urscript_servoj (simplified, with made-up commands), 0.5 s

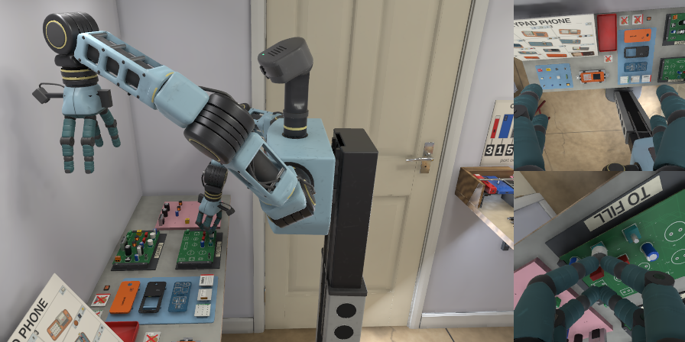R joints 87 61 -119 136 52 -73 20, 340 -208 47, 19 -8 -98, 43 90 1, 1, tips 18 -8 129, 19 9 129, -19 5 130, -19 -6 130. L joints 153 34 -130 62 -47 115 -70, 453 297 534, 0 0 -100, 0 -100 0, 112, tips 19 66 131, 19 -66 131, -19 -66 131, -19 66 131. Torso joints 776. Base. Camera 103 998 813, 4 -91 -41, -100 -5 0
right: servoj([1.5126, 1.0650, -2.0785, 2.3766, 0.9114, -1.2691, 0.3455])
right: rq_move(254)
right: set_thumb([0.018, -0.008, 0.129])
right: set_index([0.019, 0.009, 0.129])
right: set_middle([-0.019, 0.005, 0.130])
right: set_ring([-0.019, -0.006, 0.130])
left: servoj([2.6719, 0.5866, -2.2618, 1.0898, -0.8200, 2.0087, -1.2167])
left: rq_move(0)
left: set_thumb([0.019, 0.066, 0.131])
left: set_index([0.019, -0.066, 0.131])
left: set_middle([-0.019, -0.066, 0.131])
left: set_ring([-0.019, 0.066, 0.131])
set_torso([0.776])
set_base([0.000, 0.000, 0.0000])

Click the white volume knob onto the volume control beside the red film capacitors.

right: servoj([1.5131, 1.0663, -2.0755, 2.3880, 0.9068, -1.2796, 0.3563])
right: rq_move(255)
right: set_thumb([0.019, 0.004, 0.123])
right: set_index([0.019, -0.009, 0.120])
right: set_middle([-0.019, -0.014, 0.119])
right: set_ring([-0.019, 0.013, 0.119])
left: servoj([2.6750, 0.5870, -2.2614, 1.0894, -0.8197, 2.0116, -1.2167])
set_base([0.000, 0.000, 0.0002])
